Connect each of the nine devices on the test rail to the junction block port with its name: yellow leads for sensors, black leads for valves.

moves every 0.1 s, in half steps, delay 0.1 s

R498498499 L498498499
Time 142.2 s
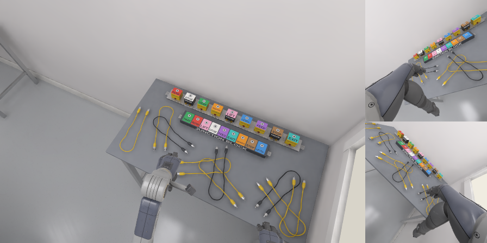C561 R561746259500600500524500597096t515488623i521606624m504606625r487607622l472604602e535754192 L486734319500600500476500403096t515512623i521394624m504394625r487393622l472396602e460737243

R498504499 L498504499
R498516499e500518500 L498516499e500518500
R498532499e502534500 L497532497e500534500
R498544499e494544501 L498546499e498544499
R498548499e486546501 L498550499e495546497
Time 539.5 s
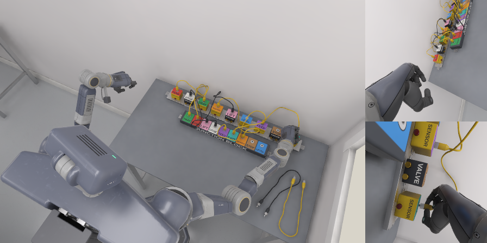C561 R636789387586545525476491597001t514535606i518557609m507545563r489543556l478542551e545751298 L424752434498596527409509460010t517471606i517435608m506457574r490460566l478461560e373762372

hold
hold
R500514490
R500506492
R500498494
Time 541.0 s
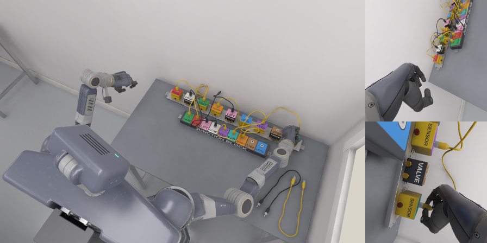C561 R637788386586545524477491597002t517534607i518559608m507544568r490541560l478540553e546750295 L424751434497596527409509460010t517471606i517435608m506457574r490460566l478461560e373762372

Rt500493501i499508499m500500507r500500502l501499504
Rt500494500i499506500m500499504r500500502l500500502
Rt500499499i500502500r500500502l500500502
Ri500499500r500500502
R496496499r500500502l500500502e506494499
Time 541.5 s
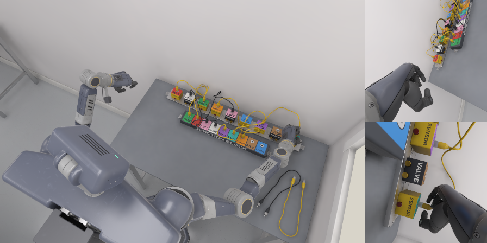C561 R637788386586545525477491597012t517528606i517566608m507544574r490541564l478540558e546750295 L424752434497596527409509460010t517471606i517435608m506457574r490460566l478461560e373762372

R495492497t500501500
R490482494r500500501l501500501
R482470492r500499501
R480466493l501499501
R480472493
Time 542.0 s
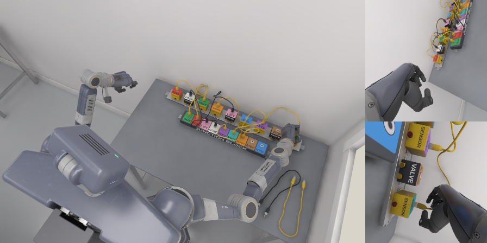C561 R634783385586545524477492597010t517529606i517565608m507543574r490540566l479539560e551746287 L424751434497596527409509460010t517471606i517435608m506457574r490460566l478461560e373762372

R480478493
R480482493
R479484497500500502500e508482482
R477482498500500502500e489522488
R469472493e470554487
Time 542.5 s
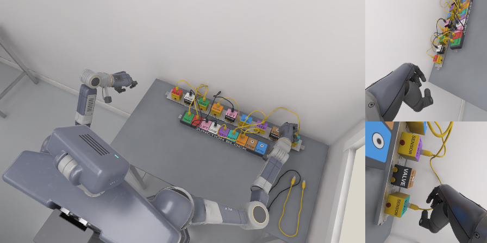C561 R629778385585546525476491597010t517529606i517565608m507543574r490540566l479539560e554741280 L424752434497596527409509460010t517471606i517435608m506457574r490460566l478461560e373762372

R457450486e462562481
R451436479500502500500e466552480
R453434477499506502500
R462446479498510507500
R478470479497518513500
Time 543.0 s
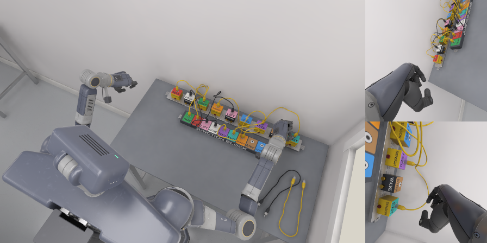C561 R617763380585548521481491598010t517529606i517565608m507543574r490540566l479539560e546754276 L424751434497596527409509460010t517471606i517435608m506457574r490460566l478461560e373762372

R494492477496526517500
R500502477497530521500
R501502479499530521500
R502502477499530521500
R504502474499530521500
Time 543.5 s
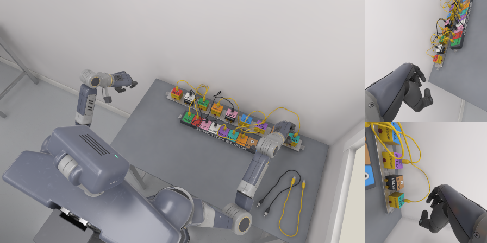C561 R617764373576564498509492599010t517529606i517565608m507543574r490540566l479539560e544756282 L424752434497596527409509460010t517471606i517435608m506457574r490460566l478461560e373762372

R504502476501528522500
R502502477503528522500
R504502476505530519500
R504502476505530519500
R504502474507530521500
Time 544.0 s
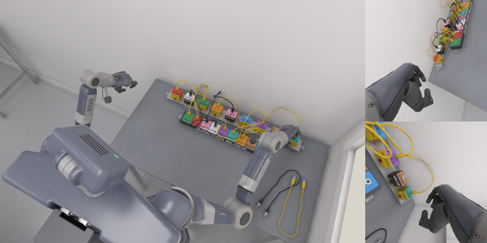C561 R618765365559579481538494592010t517529606i517565608m507543574r490540566l479539560e545754287 L424752434497596527409509460010t517471606i517435608m506457574r490460566l478461560e373762372

R504502474509530520500
R504504474509530518500
R503504472511530518500
R503502472513528517500
R505502472513528517500e507490502
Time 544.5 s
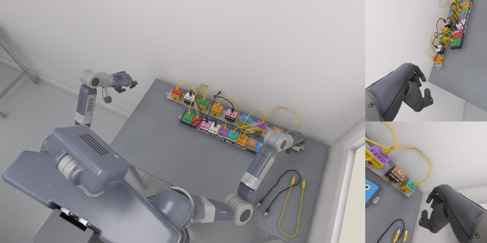C561 R618767358537590477564494577010t517529606i517565608m507543574r490540566l479539560e546753290 L424752434497596527409509460010t517471606i517435608m506457574r490460566l478461560e373762372

R505504472513530517500
R505504472514530515500
R503504472516530515500
R503504470516530515500
R503504470517530512500
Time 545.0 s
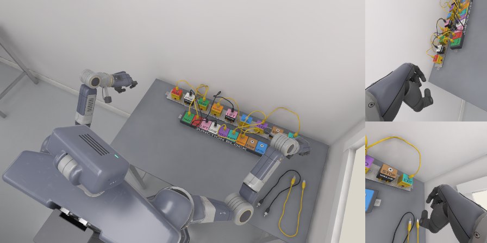C561 R619769350514598484585496552010t517529606i517565608m507543574r490540566l479539560e546753290 L424752434497596527409509460010t517471606i517435608m506457574r490460566l478461560e373762372

R505504470517530510500
R505504470519530510500
R503506470519530510500
R501506471520530507500
R500504469520530505500
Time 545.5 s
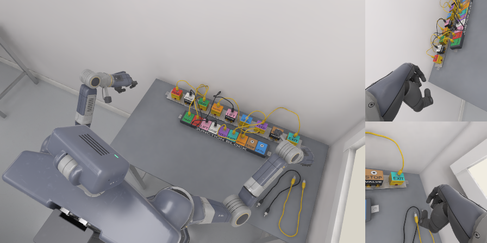C561 R620771344504600499596497527010t517529606i517565608m507543574r490540566l479539560e543756288 L424752434497596527409509460010t517471606i517435608m506457574r490460566l478461560e373762372

R500504469520530505500
R503504470522530505500
R502508468521530503500
R500514469521530503500
R499528469521530501500
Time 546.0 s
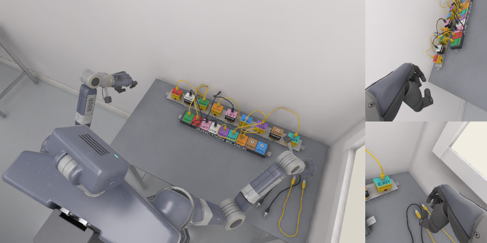C561 R621774335503598520600498494010t517529606i517565608m507543574r490540566l479539560e538762286 L424752434497596527409509460010t517471606i517435608m506457574r490460566l478461560e373762372

R499540469520530499500e465530484
R499548469522530499500
R499552471522532497500
R499556471519532495500
R497554472519530493500
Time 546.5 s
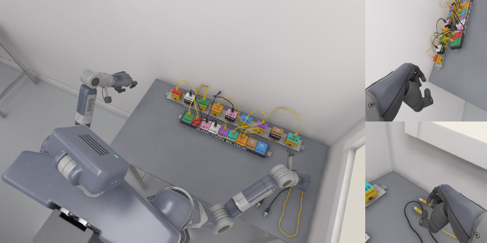C561 R621787329513592536595499467010t517529606i517565608m507543574r490540566l479539560e526770282 L424752434497596527409509460010t517471606i517435608m506457574r490460566l478461560e373762372

R498550474519528493500
R499542478517524494500
R498526484509514496500
R498512492503506497500
hold
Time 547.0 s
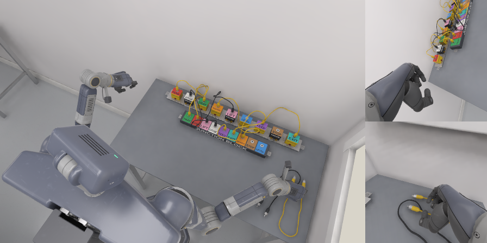C561 R622796324525587543587500451010t517529606i517565608m507543574r490540566l479539560e517775282 L424752434497596527409509460010t517471606i517435608m506457574r490460566l478461560e373762372

R498500499500502500500
hold
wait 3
R500500500
hold
R500500498
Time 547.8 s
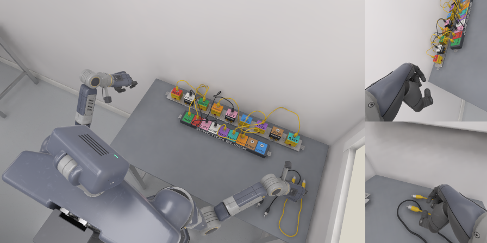C561 R622797324525587543587500450010t517529606i517565608m507543574r490540566l479539560e517775282 L424752434497596527409509460010t517471606i517435608m506457574r490460566l478461560e373762372

hold
hold
R505508511500498500500
R514520523
R520530532500496500500
R523536535502496500500
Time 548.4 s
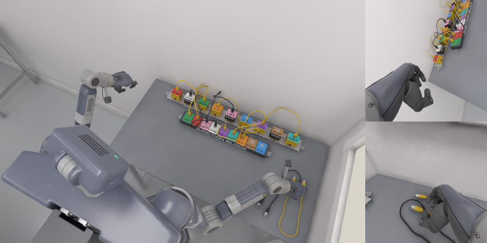C561 R625801329524587544588500452010t517529606i517565608m507543574r490540566l479539560e520774283 L424752434497596527409509460010t517471606i517435608m506457574r490460566l478461560e373762372

R515538525502498500500
R504532507500498500500
R492518502
R486506503500496498500
R481500507500490498500
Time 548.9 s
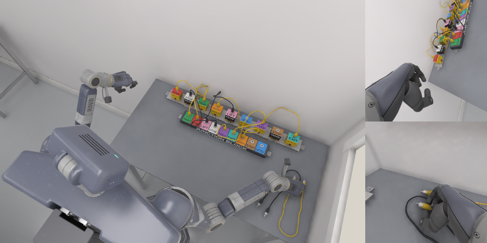C561 R626808333523587544589500455010t517529606i517565608m507543574r490540566l479539560e521773285 L424751434497596527409509460010t517471606i517435608m506457574r490460566l478461560e373762372

R477500508500488500500
R483502504500490500500
R490506502500492500500
R498506499
R500504498
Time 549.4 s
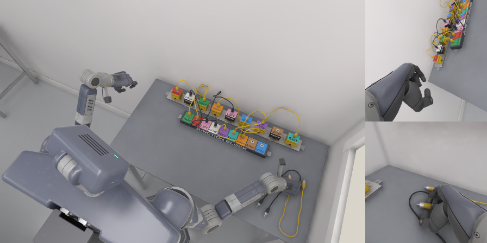C561 R622809335519587546592499462010t518529606i517565608m507543574r490540566l479539560e518774283 L424752434497596527409509460010t517471606i517435608m506457574r490460566l478461560e373762372

R500504498m499500501r500501500
hold
hold
Rt500505500i501495500
hold
Ri500501500
